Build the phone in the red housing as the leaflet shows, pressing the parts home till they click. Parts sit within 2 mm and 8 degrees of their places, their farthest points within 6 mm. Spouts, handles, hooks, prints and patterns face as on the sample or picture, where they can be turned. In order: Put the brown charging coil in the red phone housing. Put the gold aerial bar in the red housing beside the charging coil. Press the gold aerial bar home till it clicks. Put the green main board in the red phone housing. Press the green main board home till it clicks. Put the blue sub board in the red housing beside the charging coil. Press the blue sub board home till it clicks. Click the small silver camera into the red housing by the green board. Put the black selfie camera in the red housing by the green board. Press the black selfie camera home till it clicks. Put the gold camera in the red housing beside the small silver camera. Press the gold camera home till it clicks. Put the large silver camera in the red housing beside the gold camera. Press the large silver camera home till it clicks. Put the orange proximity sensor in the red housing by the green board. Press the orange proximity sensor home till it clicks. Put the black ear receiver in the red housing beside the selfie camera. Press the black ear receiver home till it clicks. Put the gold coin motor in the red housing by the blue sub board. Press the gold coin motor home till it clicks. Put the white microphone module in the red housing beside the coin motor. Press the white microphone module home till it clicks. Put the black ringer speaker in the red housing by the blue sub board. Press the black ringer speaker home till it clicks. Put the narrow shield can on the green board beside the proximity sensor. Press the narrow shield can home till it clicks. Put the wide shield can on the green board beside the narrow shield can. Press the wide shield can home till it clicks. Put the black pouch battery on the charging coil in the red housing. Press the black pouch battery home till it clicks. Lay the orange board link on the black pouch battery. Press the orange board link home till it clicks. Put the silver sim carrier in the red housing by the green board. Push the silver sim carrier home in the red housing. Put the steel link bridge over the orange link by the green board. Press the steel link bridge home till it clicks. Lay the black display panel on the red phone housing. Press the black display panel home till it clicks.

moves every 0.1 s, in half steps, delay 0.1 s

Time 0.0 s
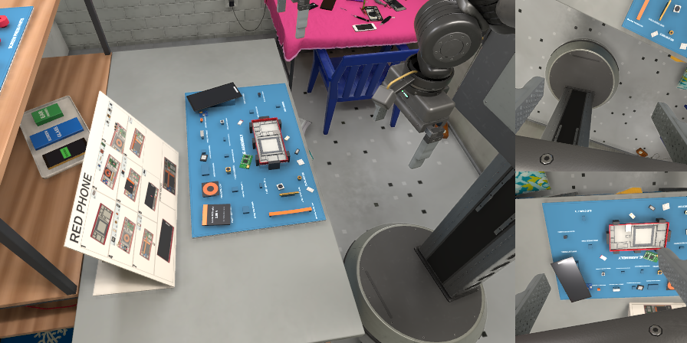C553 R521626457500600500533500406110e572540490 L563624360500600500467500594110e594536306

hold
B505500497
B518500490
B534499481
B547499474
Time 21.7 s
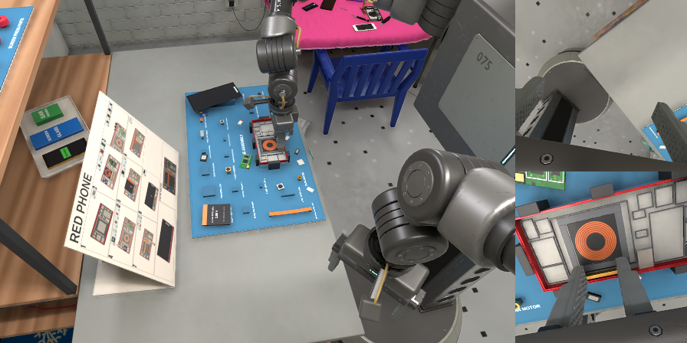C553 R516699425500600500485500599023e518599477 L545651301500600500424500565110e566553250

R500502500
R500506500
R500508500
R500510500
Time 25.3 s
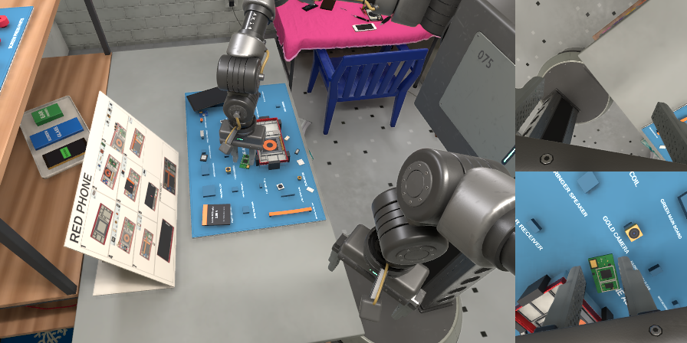C553 R491700407500600500402500521035e508597455 L545650301500600500424500565110e565553250

R502514500
R500514500e497502494
R500514500
R500512500
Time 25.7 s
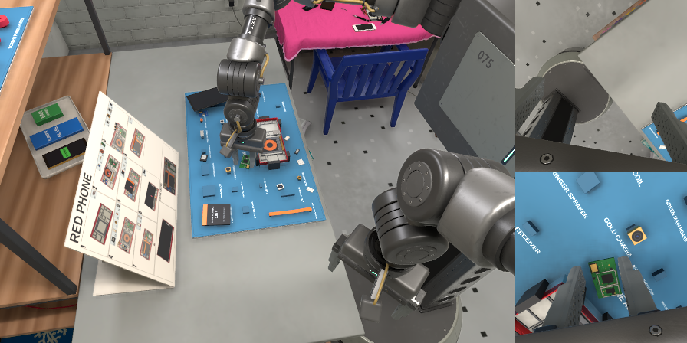C553 R492702407500600500402500521035e508598454 L545651301500600500424500565110e565553250

R500512500
R500512500
R500512500
R502512500
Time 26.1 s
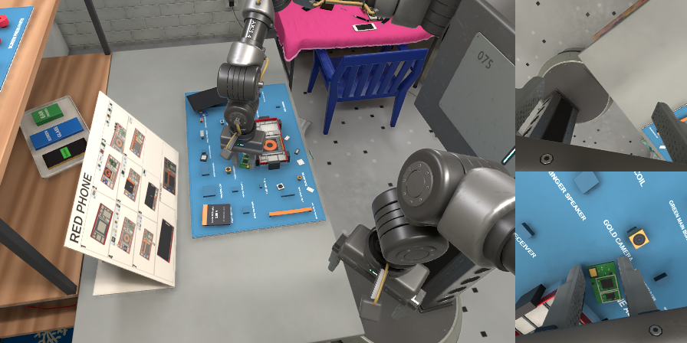C553 R491705407500600500402500521035e508599454 L545650301500600500424500565110e565553250

R500510500
hold
R500502500
R502500500500500500488
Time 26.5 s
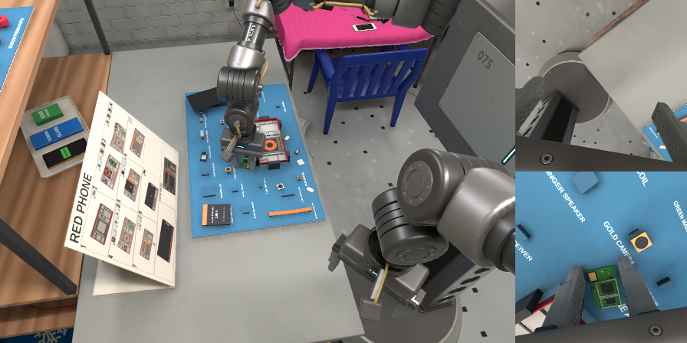C553 R491706407500600500402500521035e508600453 L545651301500600500424500565110e565553250

hold
hold
hold
hold
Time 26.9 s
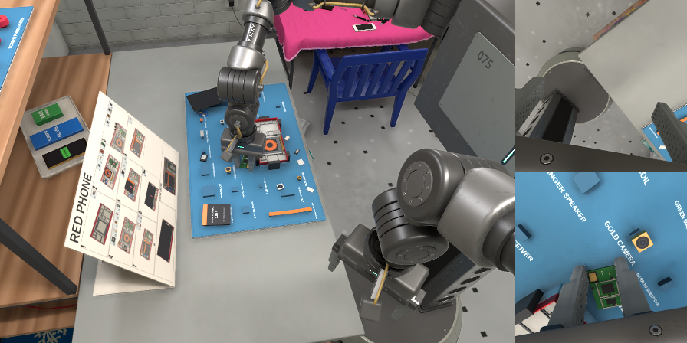C553 R492707407500600500402500521028e508601453 L545651301500600500424500565110e565553250

R500500500500500500493
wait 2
R500492500
R500482500
R500460500
R502448502500504500500
R506458515500516500500
